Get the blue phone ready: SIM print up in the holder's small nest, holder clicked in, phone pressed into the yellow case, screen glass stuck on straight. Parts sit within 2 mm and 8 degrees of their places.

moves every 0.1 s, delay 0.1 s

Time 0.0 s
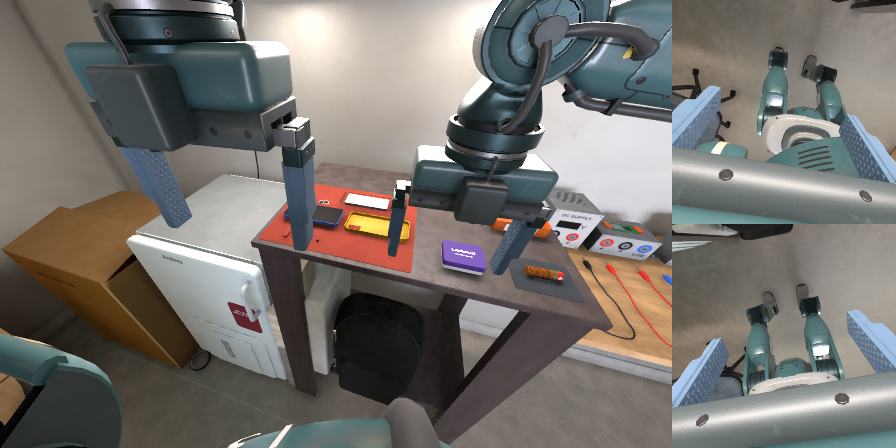C538 R534554300500600500597500477110e604511274 L480534288499600500597501476110e407493289 E514538

hold
B502502504
B506506515
B511511529
B516517544
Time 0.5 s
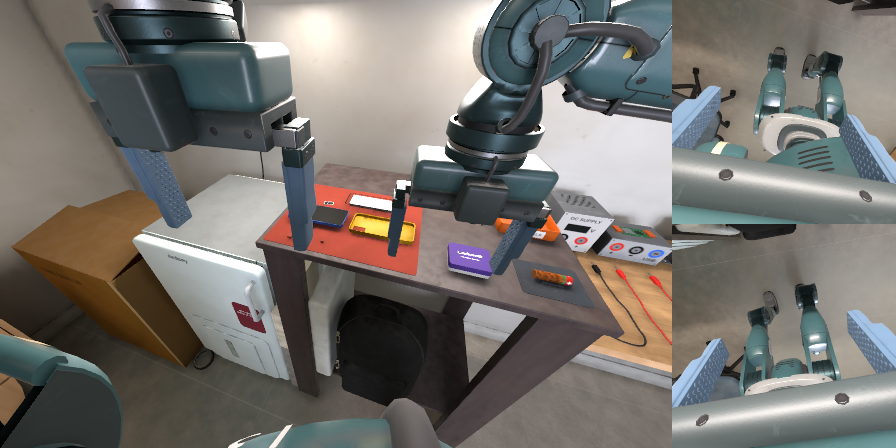C538 R534554300500600501597500477110e603511274 L480534288499600500597501476110e406493289 E514538

B520522555
B524525564
B526528570
B526529572
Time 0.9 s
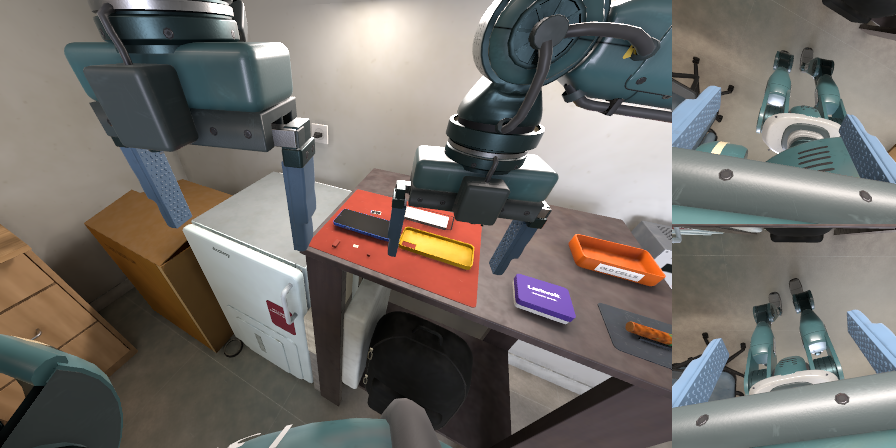C538 R534554300500600500597500477110e603511274 L480534288499600500597501476110e406493289 E514538

B526529572
B525527569
B522524561
B518520552
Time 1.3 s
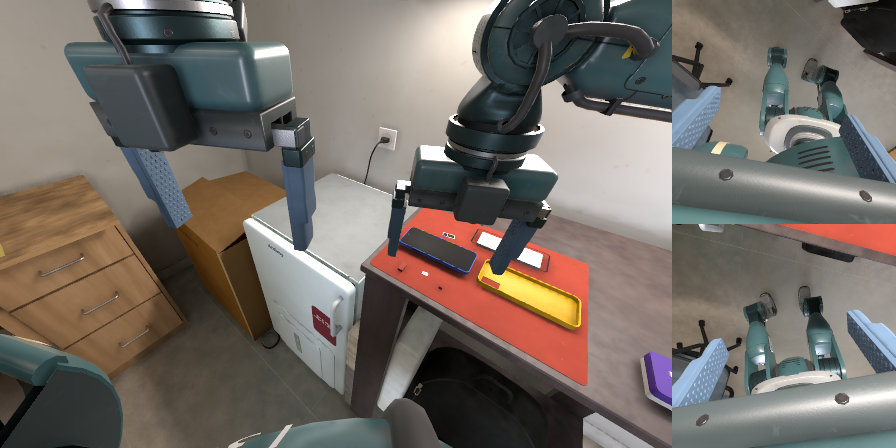C538 R534554300500600500597500477110e604511273 L480534288500600500597500476110e407493288 E514538

B514515539
B509510526
B504504512
hold
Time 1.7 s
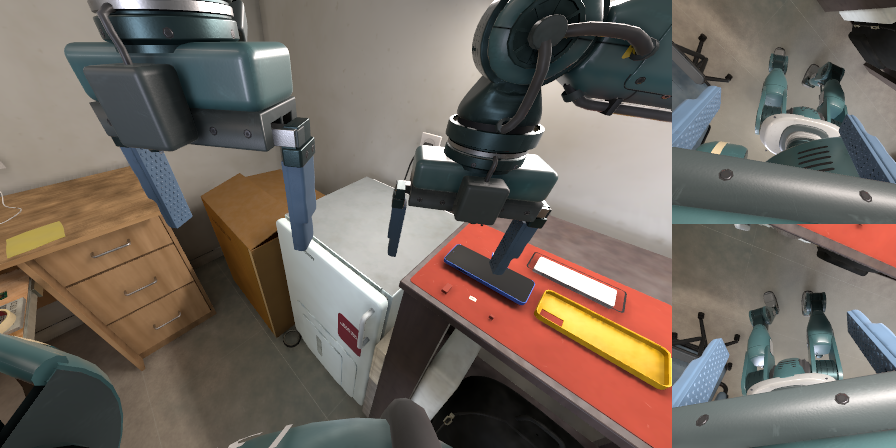C538 R534554300500600500597500477110e604511273 L480534288500600500597500476110e407493288 E514538

hold
hold
hold
hold
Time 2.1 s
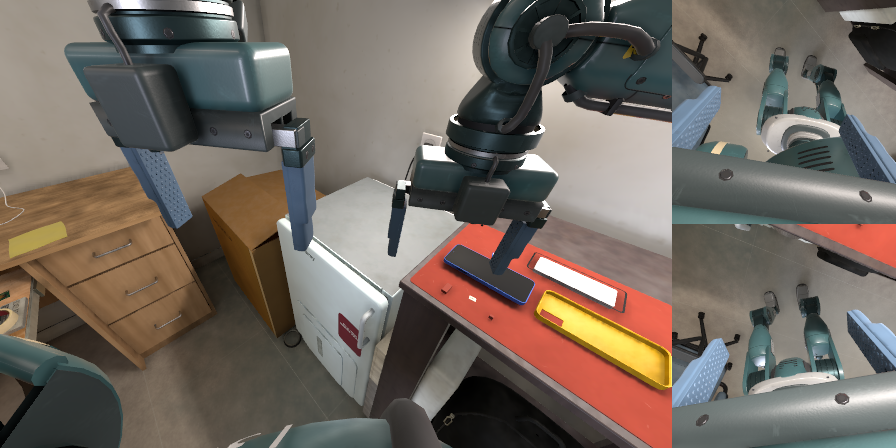C538 R534554300500600500597500477110e604511274 L480534288500600500597500476110e407493289 E514538

hold
hold
E493500
E472500
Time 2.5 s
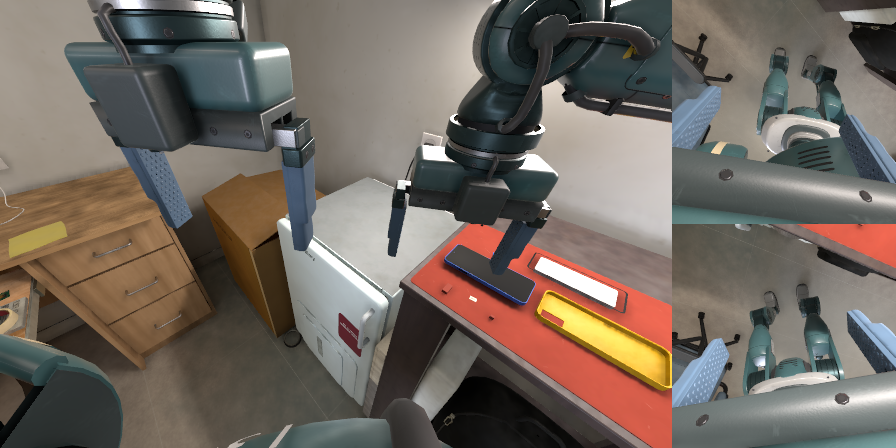C538 R534554300500600500597500478110e603511274 L480534288500600500597500476110e406493288 E514538

E440500
E407500
E383500
E376500
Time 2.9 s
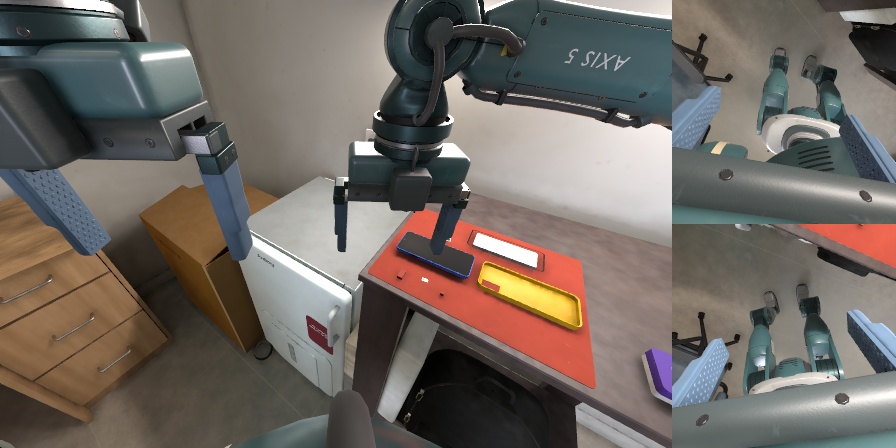C538 R508554306500600500599500510110e582511304 L461534277500600500600500509110e391493254 E495538

E387500
E414500
E449500
hold
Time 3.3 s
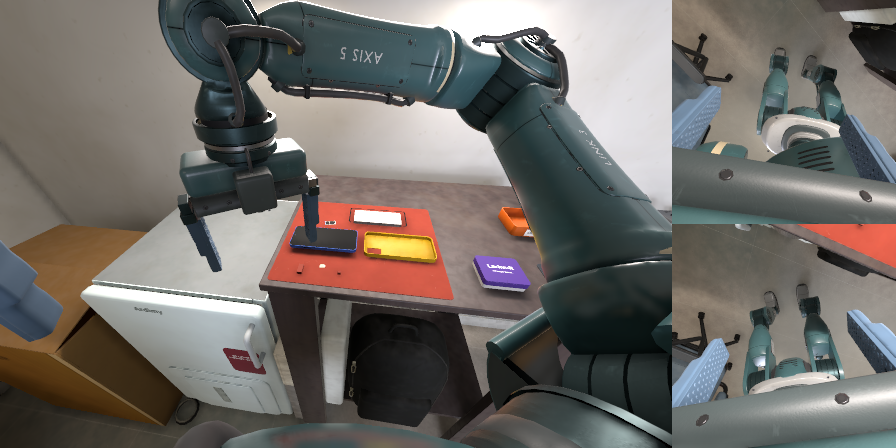C538 R475554302500600500587500550110e544511330 L444534256500600500588500548110e390493207 E471538

hold
hold
hold
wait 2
R502505506500508500460
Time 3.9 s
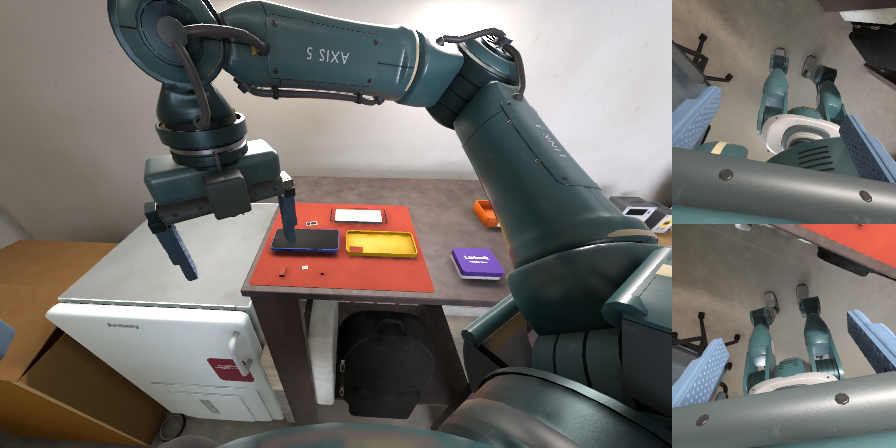C538 R473554301500600500585500552110e541511331 L443534254500600500586500551110e390493204 E470538

R504511513500518500460
R506518521500530500460
R508524528500540500460
R510528532500545500460e520508503
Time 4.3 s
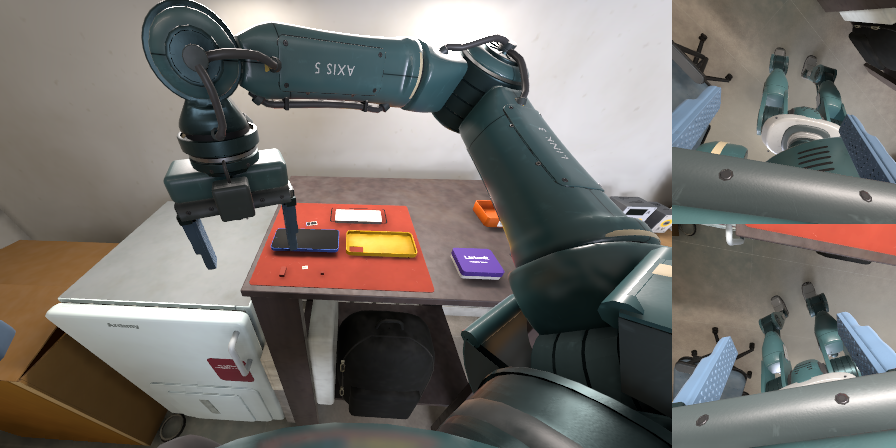C538 R475560308500600500598500521084e547514333 L443534254500600500586500551110e390493204 E470538

R511529534500548500460e520509503
R511529535500550500460e518510503
R511530535500550500460e516509502
R511530535501550500460e514511502
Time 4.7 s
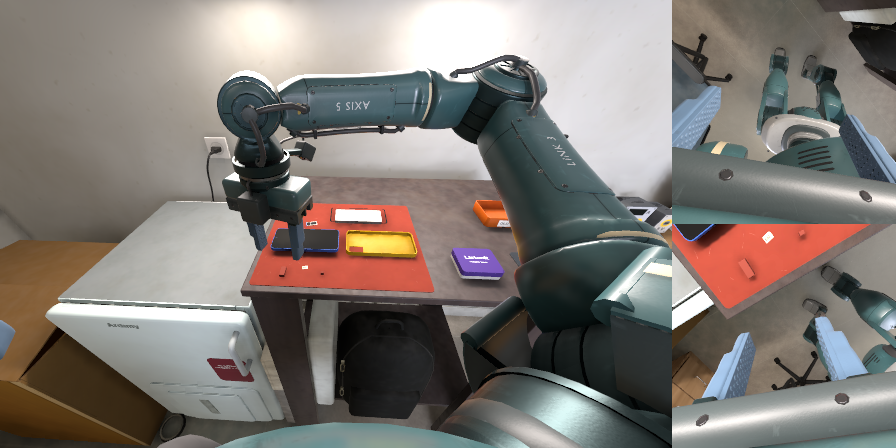C538 R479573323500600500587500451048e554518334 L443534254500600500586500551110e390493204 E470538

R510529534501549500460e511511502
R510528532500546500465
R509525529500541500500
R506520520501529500500
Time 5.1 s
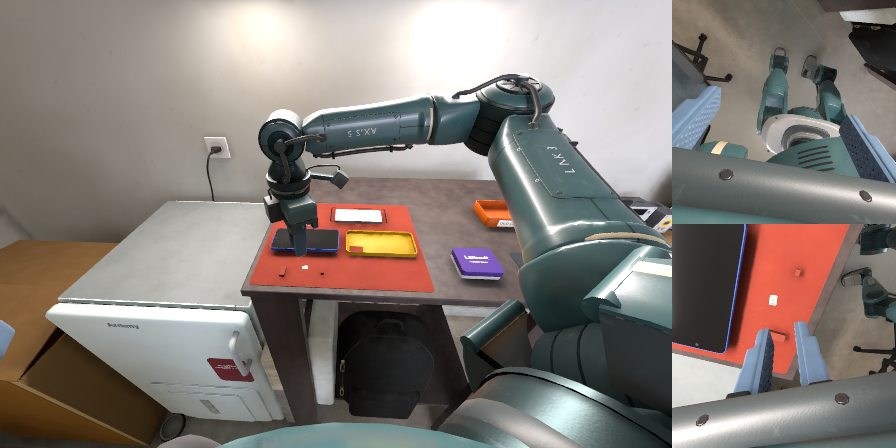C538 R483585337500600499534499406012e559523335 L443534254500600500586500551110e390493203 E470538

R504515513501518500500
R502508505500509500500
hold
hold
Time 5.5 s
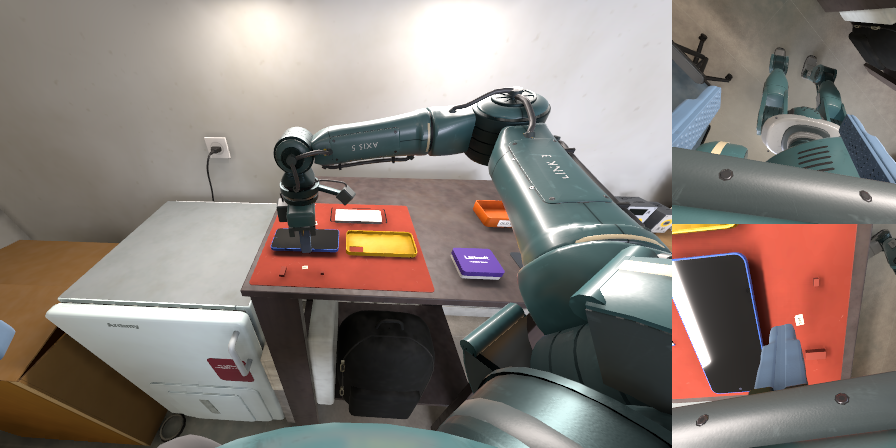C538 R485591342500600500510500401000e559525335 L443534254500600500586500551110e390493203 E470538

hold
hold
R498506500501499500500
R497513501501498500500
R496518500501498500500
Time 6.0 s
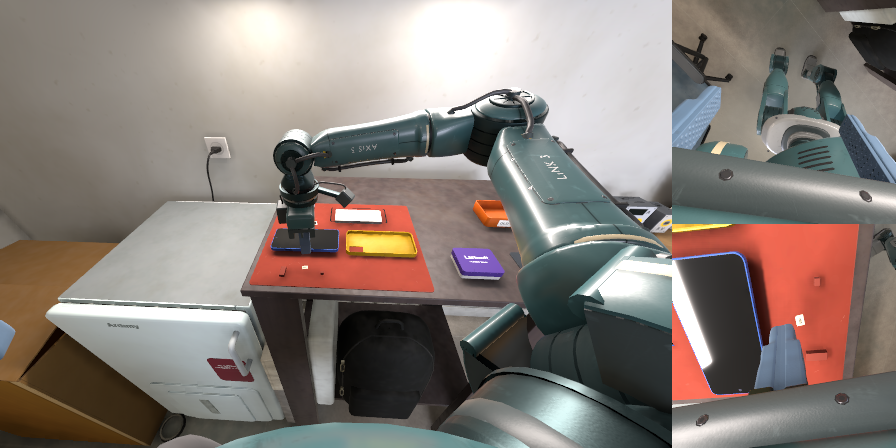C538 R484593342500600501512501401000e558526336 L443534254500600500586500551110e390493204 E470538

R497518500
R498515500501499500500
R499510500
R500505500
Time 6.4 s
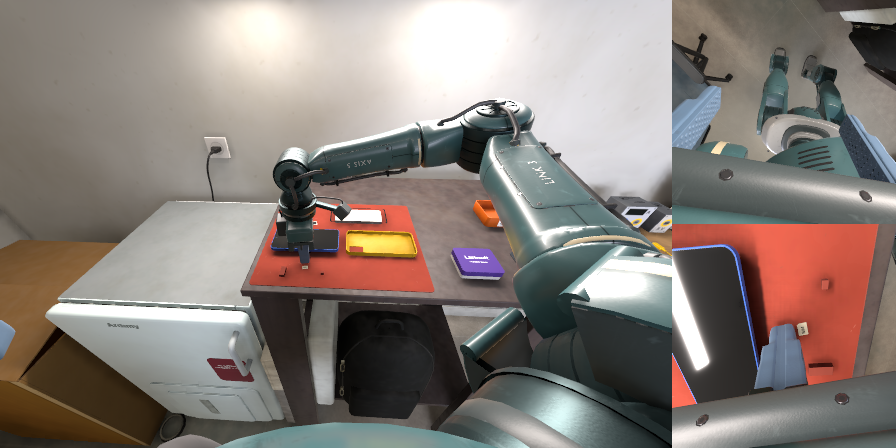C538 R483600342500600502513502401000e557529336 L443534254500600500586500551110e390493204 E470538

hold
hold
R501501496500503500500
R502501491500507500500
R502501486500510500500
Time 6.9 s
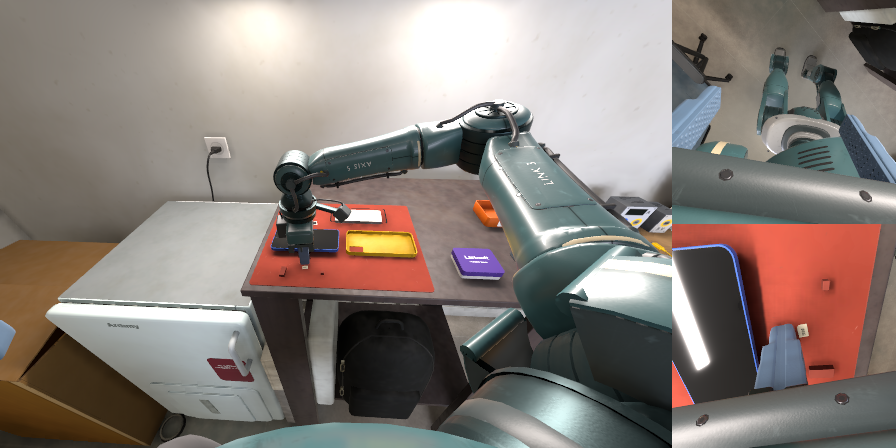C538 R483600341500600502510502401000e557529336 L443534254500600500586501551110e390493203 E470538

R501501484500511500500
R500501483500507500500e499494499
R500501484
R500501486500501500500
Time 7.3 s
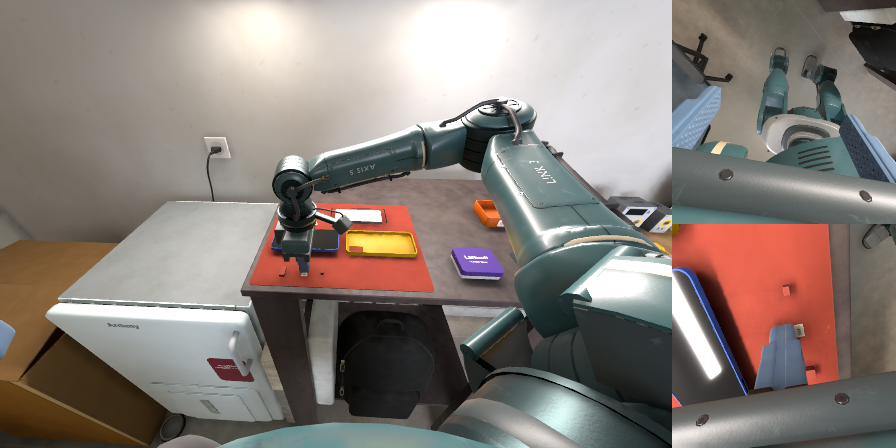C538 R484599333500600502498502400000e557527336 L443534255500600500586500551110e390493204 E470538

R500501489500502500500
R500501494
hold
hold
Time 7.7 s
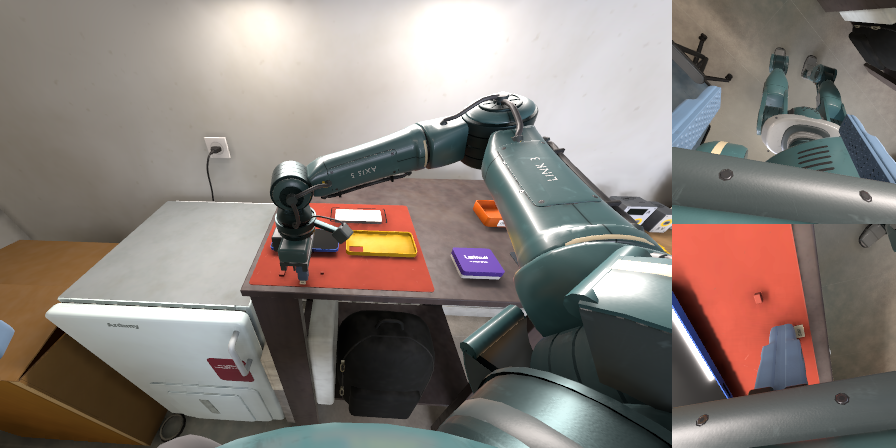C538 R484600330500600502497502400000e557526336 L443534255500600500586500551110e390493204 E470538

hold
R500501498
R500501496500499500500
R500501495
R500501496
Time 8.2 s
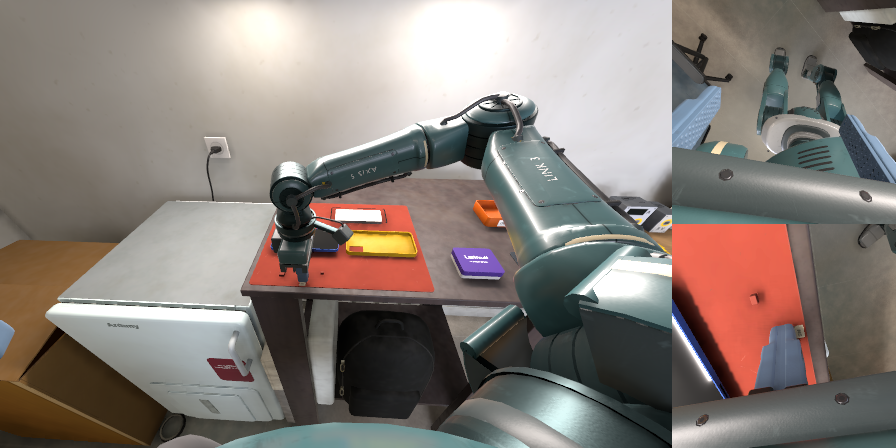C538 R484600329500600502497502400000e557526336 L443534254500600500586500551110e390493204 E470538

hold
hold
R500498503
R500496505
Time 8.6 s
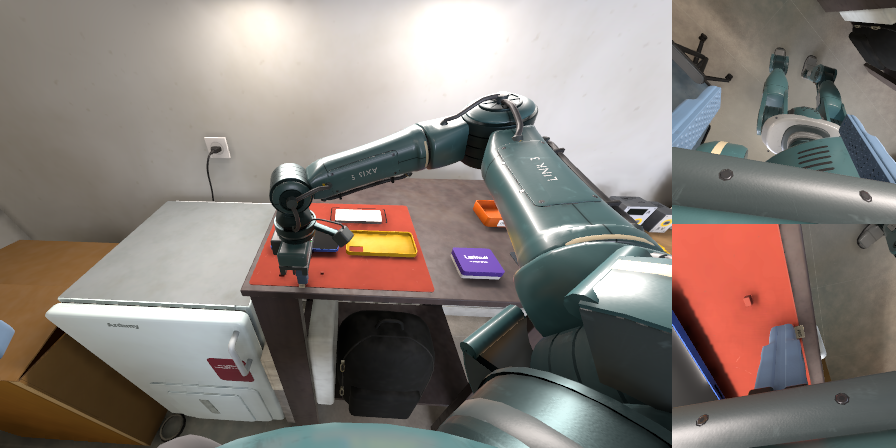C538 R484599328500600502497502400000e557526336 L443534254500600500586500551110e390493204 E470538

R500497505
R500499502
hold
hold
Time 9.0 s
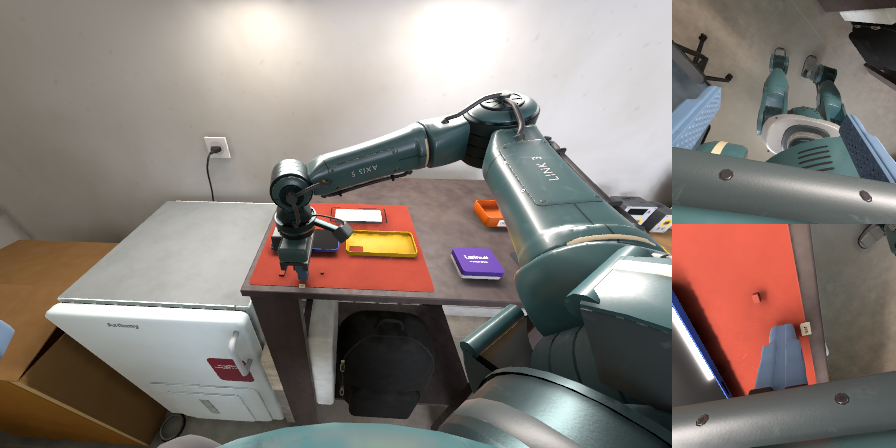C538 R484599330500600502497502400000e557526336 L443534254500600500586500551110e390493204 E470538

R499499496499480499519
R499499491498460499500
R499500488498449500500
R500500487499445500500e498500500
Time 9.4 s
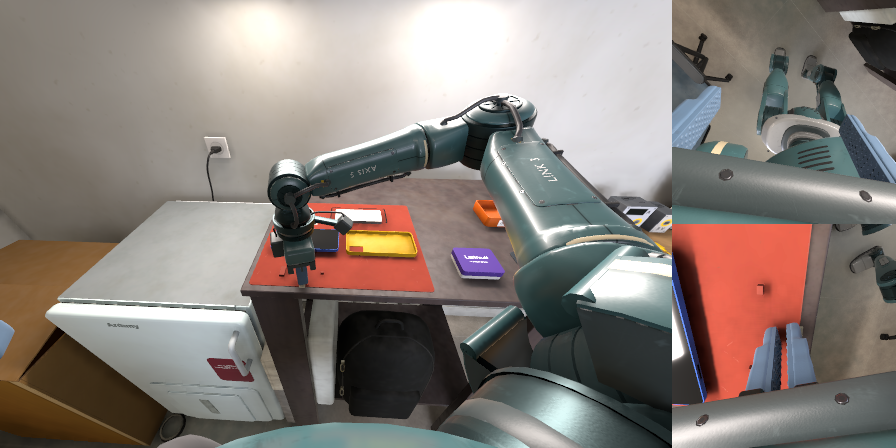C538 R484598326500600500553500415019e557527336 L443534254500600500586500551110e390493204 E470538

R500500487500444500500
R500501488500443500500
R500502492500447500500
R500502495500453500500
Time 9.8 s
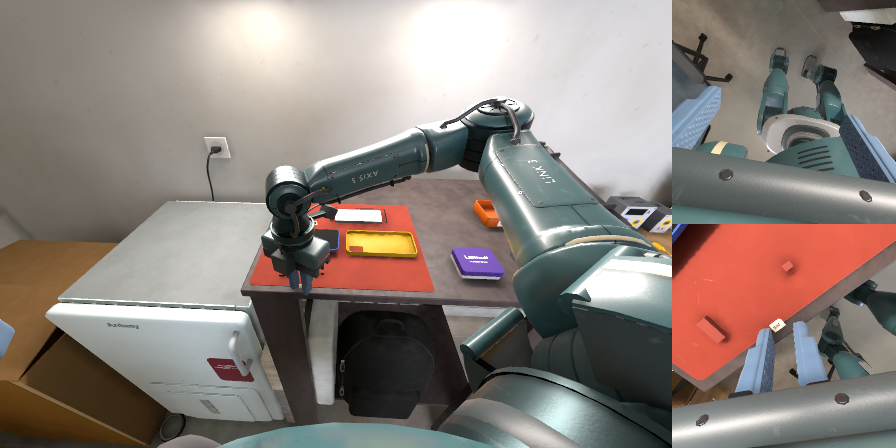C538 R484599322500600500596501472019e556528336 L443534254500600500586500551110e390493204 E470538

R500503497499471500500
R500504499
R500503502
R500501503
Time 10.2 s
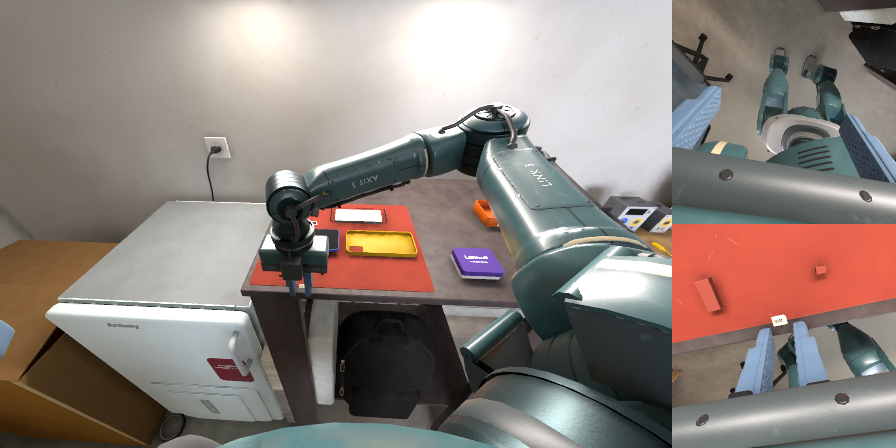C538 R484600322500600500600500498019e556530337 L443534254500600500586500551110e390493204 E470538

hold
R500500501
hold
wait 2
R500500500501500500492
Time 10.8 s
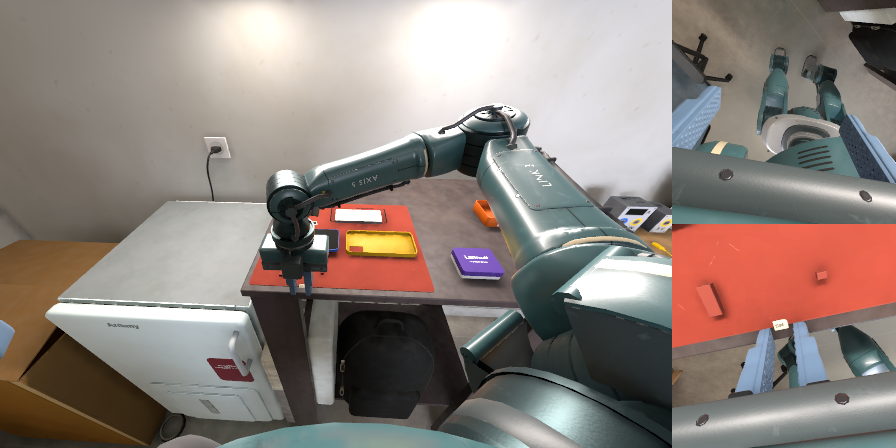C538 R484600322500600500600500497019e556530337 L443534254500600500586500551110e390493203 E470538

hold
hold
hold
hold
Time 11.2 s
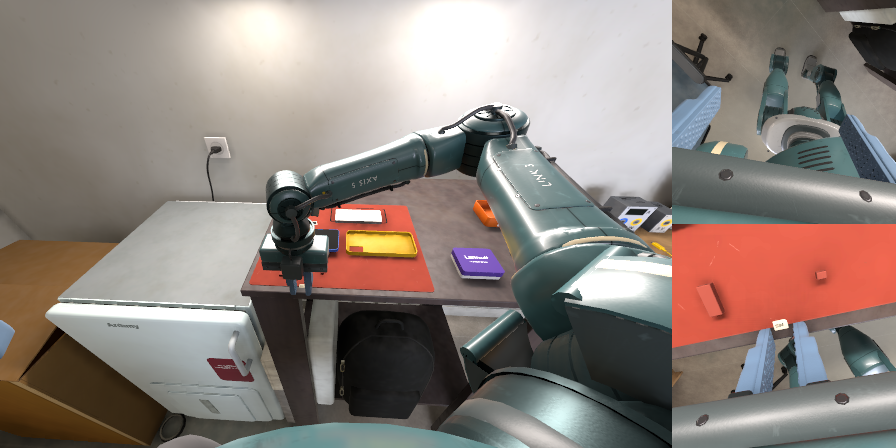C538 R484600322500600500600500497016e556530337 L443534254500600500586500551110e390493204 E470538

hold
R500500500500500500497
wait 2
R500491501e501493499
R500482505500503500500e502489498
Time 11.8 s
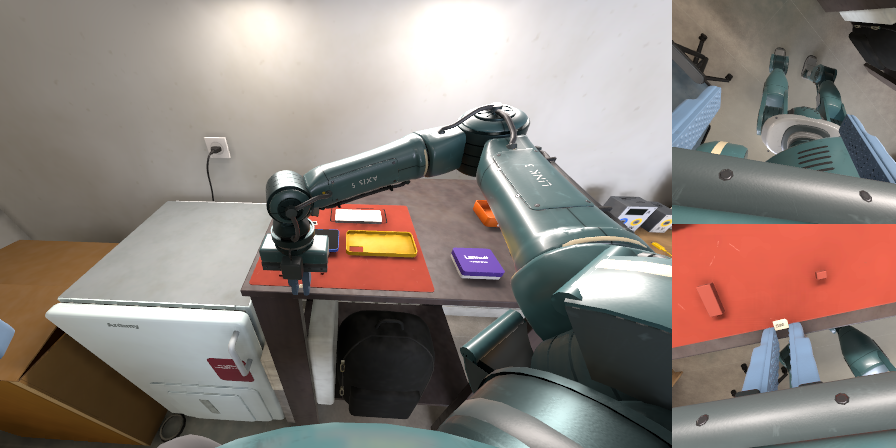C538 R484599322500600500600500497012e556529336 L443534254500600500586501551110e390493203 E470538

R501480518500513500500e505489497
R503484533499523500500
R504490545499531500500
R504496550500535500500
